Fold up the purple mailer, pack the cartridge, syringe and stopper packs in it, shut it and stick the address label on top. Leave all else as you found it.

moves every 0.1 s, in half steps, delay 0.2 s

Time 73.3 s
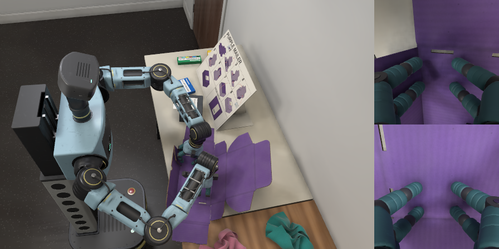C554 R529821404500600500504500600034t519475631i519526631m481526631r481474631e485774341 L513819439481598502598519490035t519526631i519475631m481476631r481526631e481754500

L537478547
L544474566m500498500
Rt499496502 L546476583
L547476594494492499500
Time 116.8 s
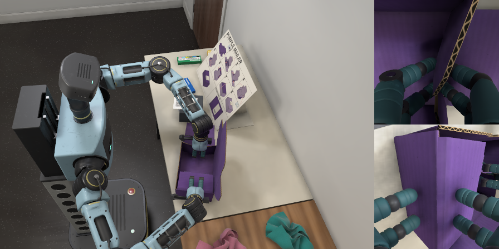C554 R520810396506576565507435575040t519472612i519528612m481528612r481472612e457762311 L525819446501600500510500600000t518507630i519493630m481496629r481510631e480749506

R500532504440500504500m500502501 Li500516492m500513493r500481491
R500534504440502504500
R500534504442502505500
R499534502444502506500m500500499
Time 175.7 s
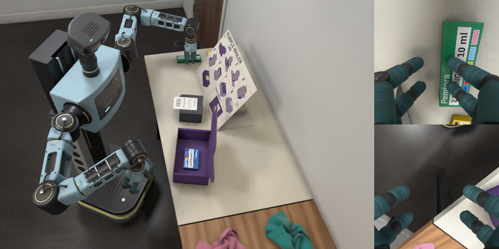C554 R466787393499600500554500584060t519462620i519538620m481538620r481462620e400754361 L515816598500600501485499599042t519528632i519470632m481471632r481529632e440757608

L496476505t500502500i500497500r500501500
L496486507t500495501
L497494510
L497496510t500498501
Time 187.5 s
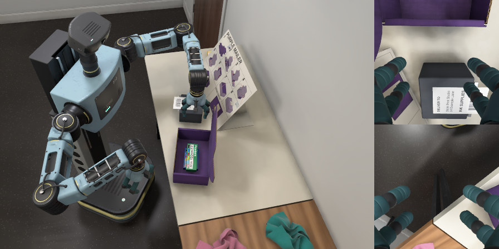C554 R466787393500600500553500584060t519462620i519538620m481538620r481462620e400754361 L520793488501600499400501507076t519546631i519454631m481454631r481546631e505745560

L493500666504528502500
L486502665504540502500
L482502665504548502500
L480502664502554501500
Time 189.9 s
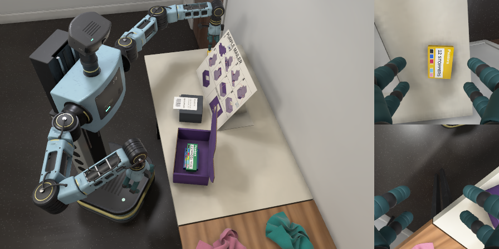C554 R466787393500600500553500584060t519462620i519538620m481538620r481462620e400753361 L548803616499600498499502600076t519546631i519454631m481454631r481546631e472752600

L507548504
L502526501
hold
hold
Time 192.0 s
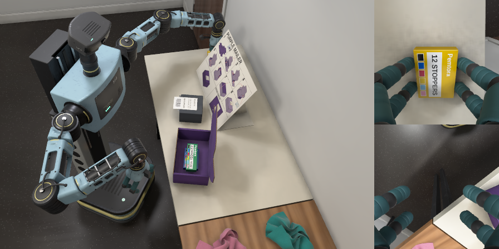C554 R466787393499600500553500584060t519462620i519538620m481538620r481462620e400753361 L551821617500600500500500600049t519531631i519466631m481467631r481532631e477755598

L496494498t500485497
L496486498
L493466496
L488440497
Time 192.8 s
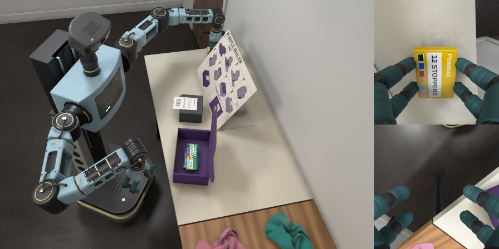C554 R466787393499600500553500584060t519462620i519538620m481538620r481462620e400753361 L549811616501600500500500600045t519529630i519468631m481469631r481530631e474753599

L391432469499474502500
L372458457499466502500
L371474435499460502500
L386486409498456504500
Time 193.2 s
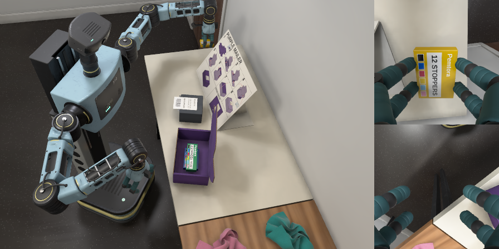C554 R466787393499600500553500585060t519462620i519538620m481538620r481462620e400754361 L533795611502600501488499599045t519529630i519468631m481469631r481530631e457752606

L411492381496456503500
L432498360496456503500
L449500348496456503500
L466500341496456503500
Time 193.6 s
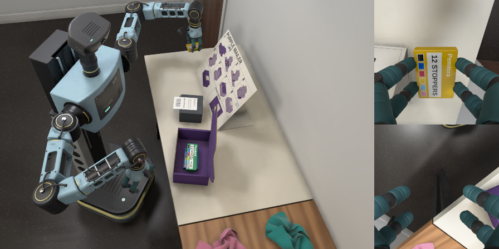C554 R466787393499600500553500584060t519462620i519538620m481538620r481462620e400754361 L519794597502600502467499594045t519529630i519468631m481469631r481530631e445752608

L481498337496456503500
L497498336496456503500
L506498336496456503500
L512498334497456501500
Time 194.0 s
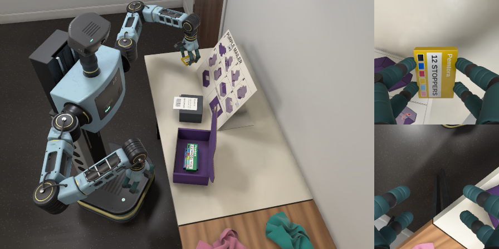C554 R466787393499600500553500584060t519462620i519538620m481538620r481462620e400754361 L514793572501600502444499583045t519529630i519468631m481469631r481530631e447751608

L514498335496456500500
L514498335496456500500
L514498335496456500500
Re501500498 L514498333498456499500e628474407
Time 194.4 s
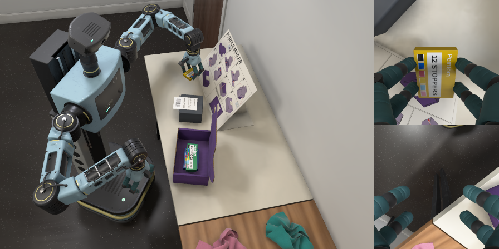C554 R466787393499600500553500584060t519462620i519538620m481538620r481462620e400754361 L517793545500600502425499567045t519529630i519468631m481469631r481530631e466751603

L513498333498456499500e619462393
L512496334498456499500e607462385
L505500335498454499500e594472375
L498502335498454499500e584482365
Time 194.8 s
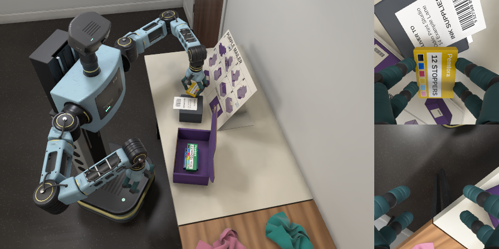C554 R466787393499600500553500584060t519462620i519538620m481538620r481462620e400754361 L520793518499600501411499546045t519529630i519468631m481469631r481530631e487750589

L492504334498456499500
L489504335496458498500
L488506334496464498500
L485506335496472498500
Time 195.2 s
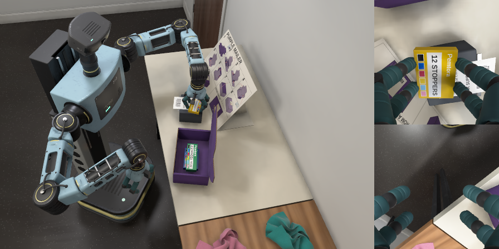C554 R466787393499600500553500584060t519462620i519538620m481538620r481462620e400754361 L520793491499600502403499523045t519529630i519468631m481469631r481530631e502746568

L485506335496482498500e514496340
L484508336e498496339
L485516348e486502351
L485530366e477510369
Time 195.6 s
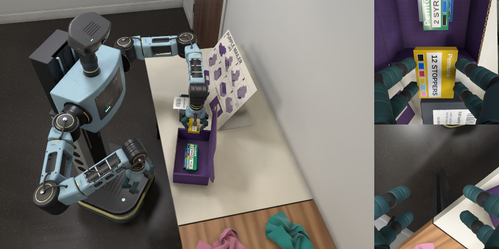C554 R466787393499600500553500584060t519462620i519538620m481538620r481462620e400754361 L519794464499600501400499507045t519529630i519468631m481469631r481530631e508745543

L489548395
L491564427
L493570459
L496564480
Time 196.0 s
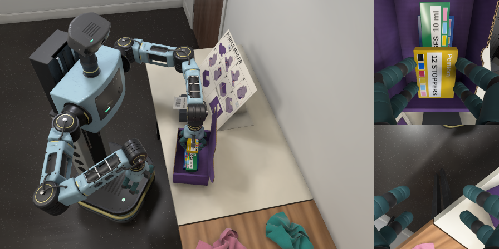C554 R465787393500600500553500584060t519462620i519538620m481538620r481462620e400754361 L517801442499600501400499507045t519529630i519468631m481469631r481530631e505747517

L498550495
L498532499
L499516502
hold
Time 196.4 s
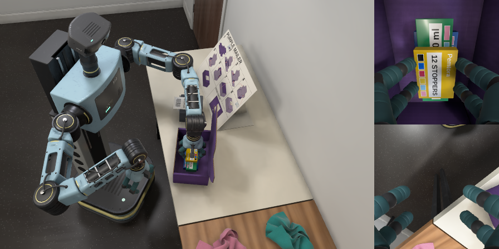C554 R466787393500600500553500585060t519462620i519538620m481538620r481462620e400754361 L517809439499600500400499507045t519529630i519468631m481469631r481530631e504751515

L498502504
L498502504500500500500
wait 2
Lt500493499i500512498m500512498r500488498
L499500502t500501500i500500501m500499500r500499500
Lt500502500i500498500m500498500r500502500
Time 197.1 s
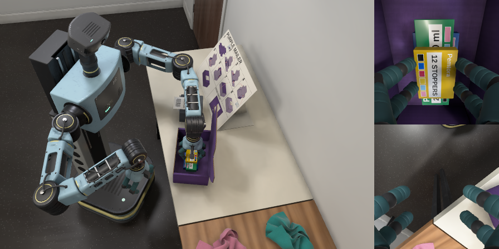C554 R465787393500600500553500584060t519462620i519538620m481538620r481462620e400754361 L517811439500600500400500507046t519530631i519468631m481468631r481530631e504752515

Lt500504500i500496500m500496500r500504500
Lt500508500i500492499m500493500r500509500
Lt500509500i500492500m500492500r500509500
Lt500506500i500496500m500496500r500506500
Lr500502500
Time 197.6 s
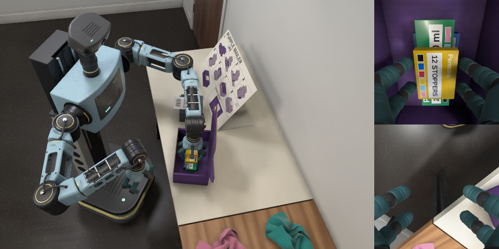C554 R466787393500600500553500585060t519462620i519538620m481538620r481462620e400754361 L517811439500600500400500507058t519536631i519462631m481463631r481536631e504752515

L498498504i500501500
L498494504
L500482504
L500462504
L502442514
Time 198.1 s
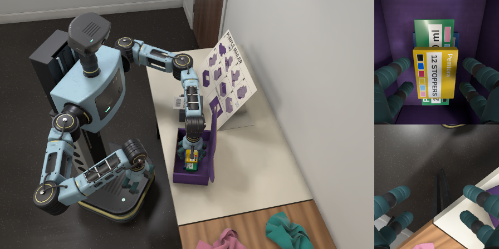C554 R466787393500600500553500584060t519462620i519538620m481538620r481462620e400754361 L517810439500600500400500507065t519540631i519460631m481460631r481540631e504752515

L504426533e508464529
L505426563e516462554
L506436592e520464587
L507456619
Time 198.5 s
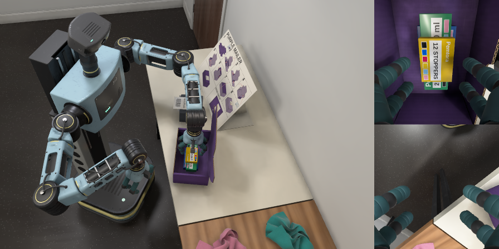C554 R466787393500600500553500584060t519462620i519538620m481538620r481462620e400754361 L517801442500600500400500507064t519540631i519460631m481460631r481540631e505749517

L509474638
L509486647
L509492651
L508494653
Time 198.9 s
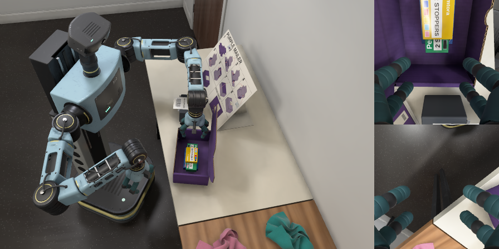C554 R466787393500600500553500585060t519462620i519538620m481538620r481462620e400754361 L519794460501600499400501507064t519540631i519460631m481460631r481540631e508744534

L508496653e471504637
L507498650
L507498646
L503498626
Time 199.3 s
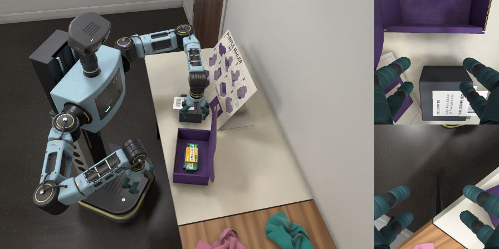C554 R466787393500600500553500584060t519462620i519538620m481538620r481462620e400754361 L520793485501600499400501507064t519540631i519460631m481460631r481540631e506745558

L503498595
L502500561
L500500531
hold
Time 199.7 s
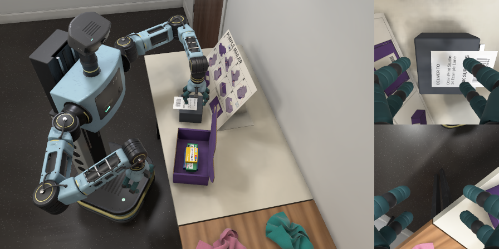C554 R466787393500600500553500584060t519462620i519538620m481538620r481462620e400754361 L521793504500600499400500507064t519540631i519460631m481460631r481540631e498747576

hold
hold
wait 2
Rt500498501i500501501m500502501r500499502
Rt500492506i500508506m500508506r500492507
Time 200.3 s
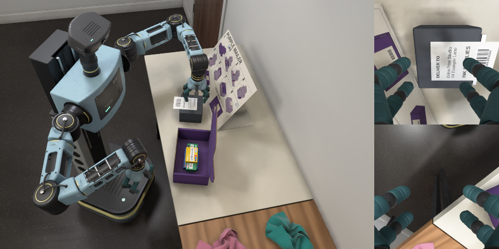C554 R466787393500600500553500585060t519462620i519538620m481538620r481462620e400754361 L521793507500600500400500507064t519540631i519460631m481460631r481540631e496747579

Rt500482510i500518510m500518510r500482510
Rt500478509i500524509m500524509r500476509
Rt500482505i500521505m500521505r500480505
Rt500490502i500513502m500513502
Rt500495501
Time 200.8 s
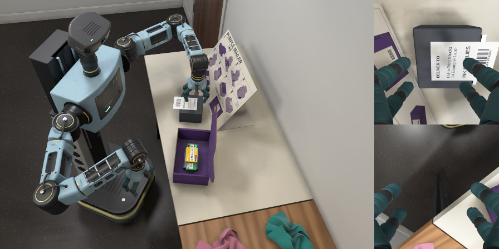C554 R466787393500600500553500584092t519445629i519553629m481553629r481446629e400754361 L521793507500600500400500507064t519540631i519460631m481460631r481540631e496747579

Rt500498500
hold
B499497503
B498486513
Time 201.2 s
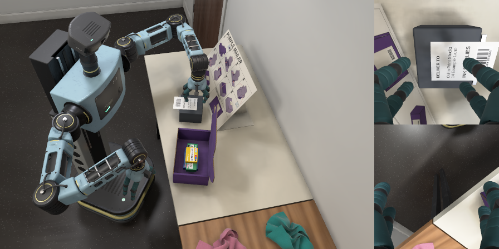C554 R466787393500600500553500584112t519434631i519566631m481566631r481434631e400754361 L521793507500600500400500507064t519540631i519460631m481460631r481540631e496747579

B496472527
B494458541
B492448550
B492442555
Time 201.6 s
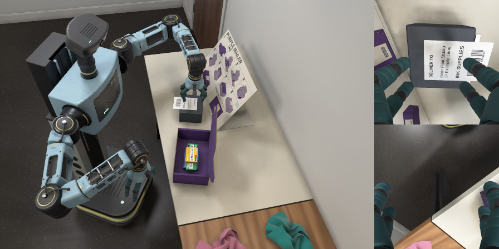C554 R467787391499600500549501587112t519434631i519566631m481566631r481434631e402754356 L517793507499600500400499501064t519540631i519460631m481460631r481540631e490747577

B492442556
B493445553
B493453546
B495464535
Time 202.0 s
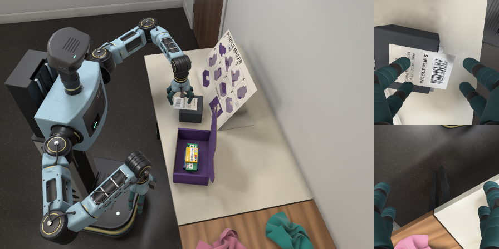C554 R471787380500600500534500594112t519434631i519566631m481566631r481434631e412754337 L501793503500600500401500485064t519540631i519460631m481460631r481540631e465747569

B497479521
hold
hold
hold
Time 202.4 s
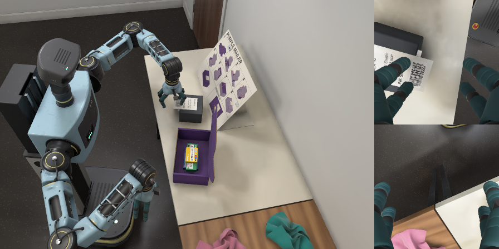C554 R474787374500600500526500597112t519434631i519566631m481566631r481434631e421754325 L493792499500600500403500477064t519540631i519460631m481460631r481540631e449747562

hold
hold
hold
hold
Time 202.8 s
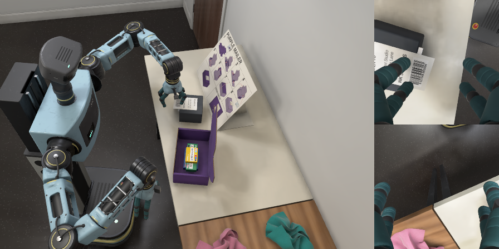C554 R474787375500600500526500597112t519434631i519566631m481566631r481434631e421754325 L494793500500600500403500477064t519540631i519460631m481460631r481540631e449747562

hold
hold
hold
hold
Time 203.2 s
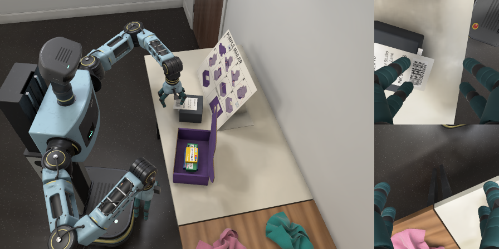C554 R474787375499600500526500597112t519434631i519566631m481566631r481434631e421754325 L494793500500600500403500477064t519540631i519460631m481460631r481540631e449747562

R498492499e502492501 L497492501e501492498
R497476501e502480501 L497476501e501478498
R497456501e504468502 L497456501e503466499
R497442501e505454503 L498442499e504452497
R497440501e504446502 L498440499e504446497
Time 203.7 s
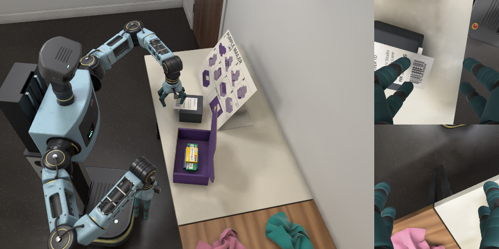C554 R474785375499600500526500597112t519434631i519566631m481566631r481434631e421753325 L494791500500600500403500477064t519540631i519460631m481460631r481540631e449746562

R498446499e502444501 L500446500e503444499
R498462499e498452499 L499462502e500454500
hold
hold
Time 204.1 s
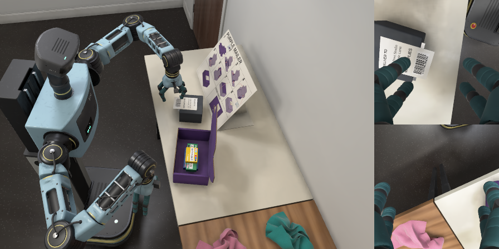C554 R474776375500600500526500597112t519434631i519566631m481566631r481434631e421745325 L494781500500600500403500477064t519540631i519460631m481460631r481540631e449738561

hold
hold
R507498504500494500500t500512500i500488500m500488500r500513501 L503496499500512500500t500488500i500512500m500512500r500488500
R517496506501484498500 L511494496500524500500
R536492509501470498500t500512500i500489500m500489500r500512500 L523490494498548499500t500488500i500512500m500512500r500488500
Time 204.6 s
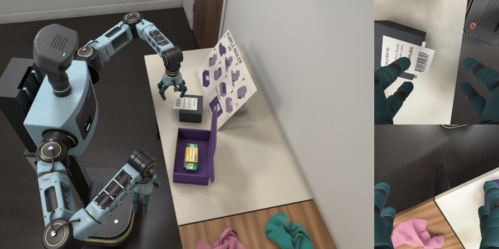C554 R474774375499600500526500597112t519435631i519566631m481566631r481434631e421741325 L494780500500600500403500477064t519540631i519460631m481460631r481540631e449734562

R550490511501458498500t500511499i500490499m500490499r500510499 L536486491499568497500t500496500i500507499m500507499r500493499
R562488515501450498500t500512500i500490500m500490500r500510500 L543482490497584496500t500486497i500522494m500522494r500478494
R568488515502446496500t500512500i500489500m500490500r500511500 L546480489497590496500t500494499i500509498m500509498r500491498
R570486516503444495500t500513500i500489500m500489500r500512500 L547480490497594496500t500485496i500522493m500522493r500478493
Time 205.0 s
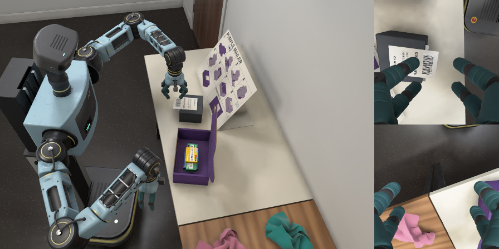C554 R479773376500600500513500599088t519449631i519553632m481553632r481448631e425742327 L497779499500600500400500499040t519528631i519472631m481472631r481528631e451734560

R570486516503442495500t500512500i500489500m500489500r500511500e551490532 L547478490499594497500t500506502i500491503m500491503r500509503e527490471
R570486516501442494500t500512500i500489500m500489500r500511500e549482533 L548478488499596497500r500511503e529488467
R570486516501442494500t500505500i500489500m500489500r500512500e550480535 L548478488497596496500e526490470
R570486516501442494500t500505500i500488500m500488500r500510500e550484538 L548480488497596496500e527492467
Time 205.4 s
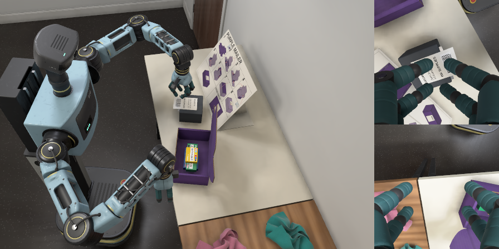C554 R491772379501600502481498598060t519464631i519541631m481541632r481461631e434742332 L505776498500600498413501549012t519516628i519488627m481489627r481511627e455734556

R570484516500442496500t500504500i500495500m500495500r500505500 L547480490498596495500
R570486516502442496500i500494500m500494500r500504500 L547480490498596495500
R570486516503442495500t500507498i500489497m500489497r500512497 L548480488498596495500
R570486516503442495500t500501499i500498499m500498499r500502499 L548480488498594495500
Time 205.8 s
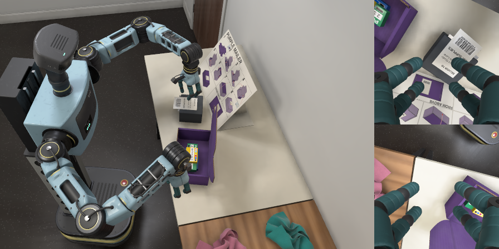C554 R504769382501600503447498585040t519473631i519529632m481529632r481472631e444739340 L515772496500600496457503590035t519526631i519475631m481475631r481525631e461732549

R570486516501442494500t500499500i500499500m500499500 L548478488499594493500
R570486516501444494500i500503501m500503501r500496501 L547480490499594493500
R569486518501444494500 L546480487500596491500e525486454
R566490525501442494500 L544482483500596491500
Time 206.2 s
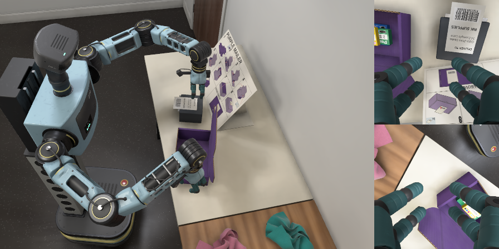C554 R515767384501600506425497566033t519475630i519524630m481525630r481477630e450737346 L522769494500600495503505600036t519526631i519474631m481474631r481526631e464731544

R561494534501442494500 L542486478500596491500
R556498545501442494500 L536490471499596493500
R551502550501444494500 L534496463497594492500
R545508549501448494500 L531500459497594492500
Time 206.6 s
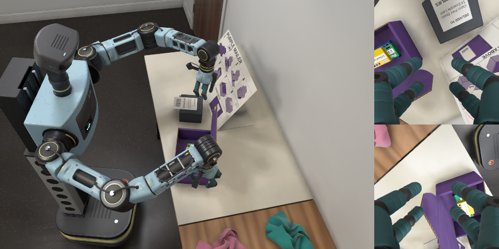C554 R526766388501600507408498538036t519474631i519526631m481526631r481474631e457735357 L530766491501600494555504584036t519526631i519474631m481474631r481526631e468730537

R538514545500454496500 L528502456498594490500
R527524536500466496500 L526506455500592491500
R515532525 L525512457500586491500e515498438
R506542516501492498500 L518526462499568493500e513504451
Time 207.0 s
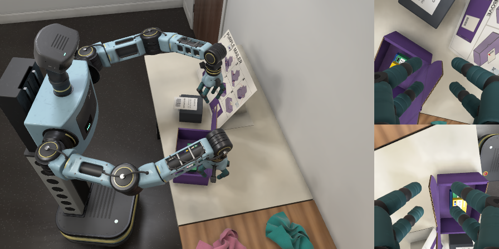C554 R534767396501600508400500509036t519474631i519526631m481526631r481474631e463733369 L536766485501600492590503544036t519526631i519474631m481474631r481526631e471730528

R501546512 L513542469498546495500e510514465
R497546510 L504558478500526496500e508524484
R497542510 L501564485
R496534507 L498554490
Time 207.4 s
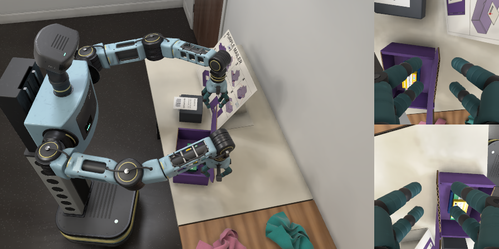C554 R537773399501600509400501500036t519474631i519526631m481526631r481474631e464735373 L540770478500600491600500503036t519526631i519474631m481474631r481526631e473730520

R496524505 L497540492
hold
hold
L496502500
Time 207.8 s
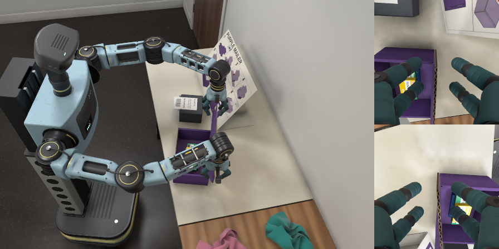C554 R537780401501600509400501500036t519474631i519526631m481526631r481474631e464738372 L540779476501600491600499498036t519526631i519474631m481474631r481526631e474734520

hold
hold
hold
hold
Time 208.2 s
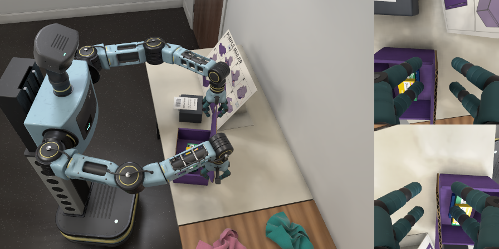C554 R537780401501600509400501500036t519474631i519526631m481526631r481474631e464738372 L540781476501600491600499498036t519526631i519474631m481474631r481526631e474735520

hold
R496498500
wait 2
Rt500504500i500495500m500495500r500505500 Lt500495500i500505500m500505500r500495500
hold
Rt500504500i500495500m500495500r500505500 Lt500495500i500505500m500505500
Rt500504500i500495500m500495500r500505500 Lt500495500i500505500m500505500r500495500
Rt500504500i500495500m500495500r500505500 Lt500495500i500505500m500505500r500495500
